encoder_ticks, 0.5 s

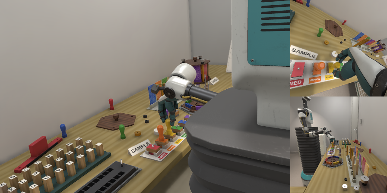R joints 4 12 99 -7 -72 32, 460 -347 87, -1 0 -100, 87 -49 0, 33, tips 15 23 124, 24 71 126, 6 70 125, -10 41 64, -22 40 58. Torso joints 451. Base. Camera -100 548 546, 56 -76 -32, -82 -56 -10
2096,2186,3176,1967,1232,2415,33,15,23,124,24,71,126,6,70,125,-10,41,64,-22,40,58,451,0,0,2048

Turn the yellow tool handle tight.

2110,2404,3154,2593,1272,1747,33,15,23,124,24,70,126,6,71,125,-10,41,66,-21,39,60,451,0,0,2048
